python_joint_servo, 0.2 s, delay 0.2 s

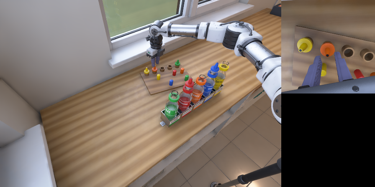R joints 33 88 -97 70 -90 83 -158, 868 19 89, 0 0 -100, 26 -96 0, 27. Torso joints 690. Base. Camera 248 426 661, 59 -28 -76, -47 -88 -4
arm.servo_j([0.578, 1.540, -1.687, 1.222, -1.562, 1.448, -2.764])
arm.gripper.move(0.027)
torso.move(0.690)
base.move(0.000, 0.000, 0.000)

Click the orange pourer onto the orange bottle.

arm.servo_j([0.559, 1.497, -1.715, 1.186, -1.587, 1.407, -2.776])
arm.gripper.move(0.000)
